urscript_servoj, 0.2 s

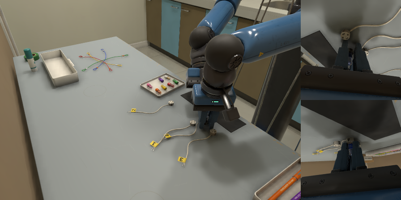R joints -26 2 77 33 -42 -48, 487 75 32, 39 60 -70, -84 55 0, 11. L joints -10 17 66 9 -87 -114, 505 103 17, -10 -14 -99, 83 -55 0, 16. Torso joints 831. Camera 867 404 408, -43 -70 -57, -85 53 -2
servoj([-0.4578, 0.0407, 1.3372, 0.5712, -0.7372, -0.8394]) # right
rq_move(226) # right
servoj([-0.1796, 0.3011, 1.1554, 0.1583, -1.5265, -1.9864]) # left
rq_move(212) # left
set_torso([0.831])

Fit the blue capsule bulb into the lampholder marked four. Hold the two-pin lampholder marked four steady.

servoj([-0.4596, 0.0458, 1.3214, 0.5666, -0.7376, -0.8375]) # right
rq_move(235) # right
servoj([-0.1792, 0.3020, 1.1543, 0.1591, -1.5275, -1.9865]) # left
rq_move(222) # left
